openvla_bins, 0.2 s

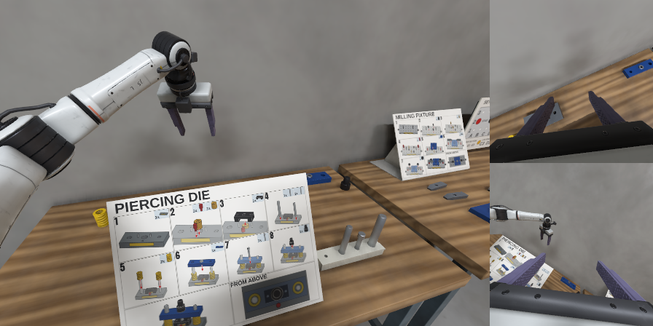R 255 -51 102, -34 -38 86, 84 -53 10, 128. L -148 -101 663, 2 51 86, 100 2 -3, 86. Base. Head 28 28. Camera 1399, 0 -88 -47

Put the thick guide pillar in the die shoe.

128 128 128 128 128 128 255 166 120 124 129 141 136 171 128 128 128 128 128
